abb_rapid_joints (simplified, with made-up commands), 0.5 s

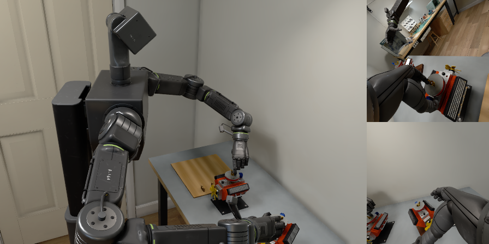R joints -38 79 25 108 134 -35 -1, 450 -327 274, 1 81 -58, 100 -1 1, 81, tips 12 -21 97, 17 101 98, 3 101 98, -11 101 96, -23 96 79. L joints 69 41 -86 95 104 -57 -55, 471 77 160, 0 -1 -100, 15 99 -1, 27, tips 13 -12 104, 12 -68 105, 5 -37 62, -8 -34 55, -18 -33 50. Torso joints 817. Base. Camera 206 -1035 940, 4 89 -45, 100 -4 2
T_ROB_R: MoveAbsJ [-37.8,79.1,24.7,108.0,133.7,-35.4,-1.0], v10, fine, tool0;
T_ROB_R: g_MoveTo 80.6;
T_ROB_R: Set_thumb [12.5,-21.5,97.0];
T_ROB_R: Set_index [17.4,100.7,97.6];
T_ROB_R: Set_middle [3.1,100.8,98.5];
T_ROB_R: Set_ring [-10.6,101.3,95.5];
T_ROB_R: Set_little [-23.3,96.4,79.3];
T_ROB_L: MoveAbsJ [69.0,41.1,-86.2,94.7,103.5,-56.5,-55.3], v10, fine, tool0;
T_ROB_L: g_MoveTo 27.3;
T_ROB_L: Set_thumb [12.9,-12.3,104.1];
T_ROB_L: Set_index [12.5,-67.8,105.5];
T_ROB_L: Set_middle [5.3,-36.6,62.1];
T_ROB_L: Set_ring [-8.4,-34.0,55.2];
T_ROB_L: Set_little [-18.1,-33.1,49.6];
Set_torso [817.2];
Set_base [0.0,0.0,0.0];

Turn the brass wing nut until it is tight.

T_ROB_R: MoveAbsJ [-37.9,78.9,24.9,108.0,133.6,-35.5,-1.0], v10, fine, tool0;
T_ROB_R: Set_thumb [11.6,-20.8,97.7];
T_ROB_R: Set_index [17.3,100.1,97.8];
T_ROB_R: Set_middle [3.2,100.4,99.1];
T_ROB_R: Set_ring [-10.5,101.0,95.1];
T_ROB_R: Set_little [-23.5,97.6,77.9];
T_ROB_L: MoveAbsJ [69.0,39.5,-85.7,92.7,105.3,-59.4,-60.3], v20, fine, tool0;
T_ROB_L: g_MoveTo 27.6;
T_ROB_L: Set_thumb [13.0,-12.8,104.1];
T_ROB_L: Set_index [14.1,-68.5,105.8];
T_ROB_L: Set_middle [5.3,-36.9,62.2];
T_ROB_L: Set_little [-17.9,-33.1,49.7];
Set_base [0.0,-0.1,0.0];
